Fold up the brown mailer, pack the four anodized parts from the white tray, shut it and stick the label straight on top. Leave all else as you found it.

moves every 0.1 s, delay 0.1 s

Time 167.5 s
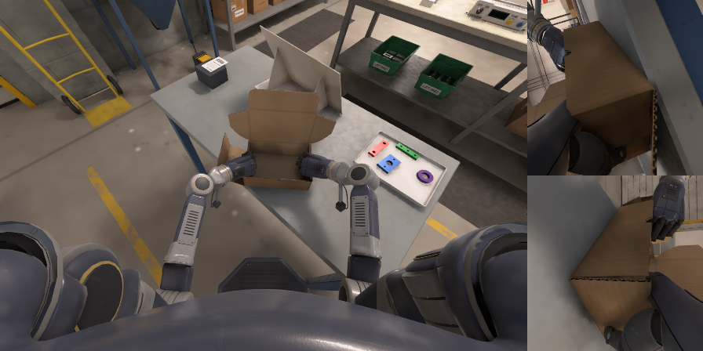C561 R537658345504574567401495512008t513535623i520557624m504558624r487559621l472559609e551632238 L480652351505541591400500506000t516460624i517448625m507455563r490457556l478458551e443632233 E500560

R503513503
Rm500499500
hold
R503516503m500499500
R503518503
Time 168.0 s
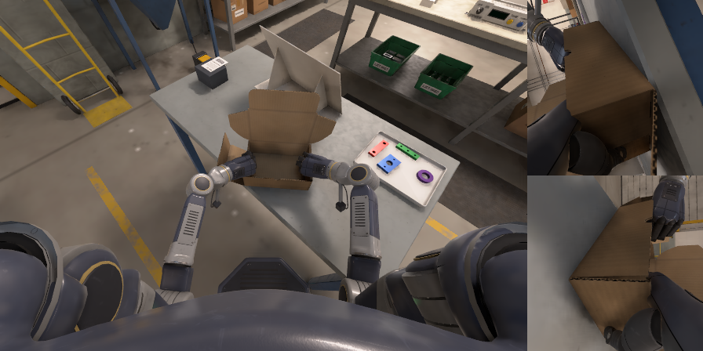C561 R537658345504574567401495511007t513535623i520557625m504558625r487558621l472559609e551632237 L480652351505541591400500506000t516460624i517448625m507455563r490457556l478458551e443632233 E500560

R503518503
hold
Rm500499500
hold
hold
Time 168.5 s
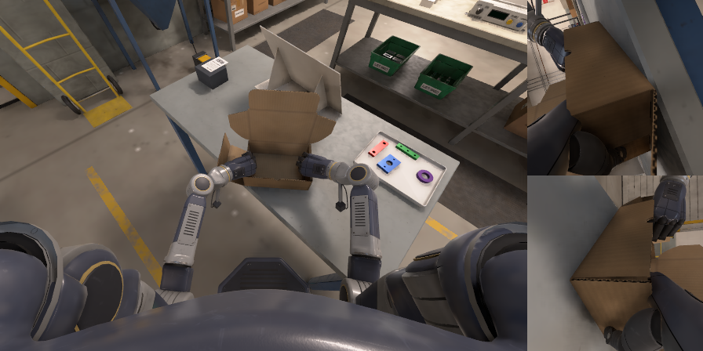C561 R537659345504575566401495511007t513535623i520557625m504558625r487558621l472559609e551632238 L480652351505541591400500506000t516460624i517448625m507455563r490457556l478458551e443632233 E500560

R503510503t503514496i500494498m500497499r501499500 L501503501t503469484i506530483
R503503503t505526489i500488495m501493497r501497499 L501502501t504466481i507533480
R503502504t506533484i499484493m501491496r501496498l501499500 Lt504465480i507534479
hold
R506502504505498501500t505533483i500484493m500491496 L503501501503499500500i507534479
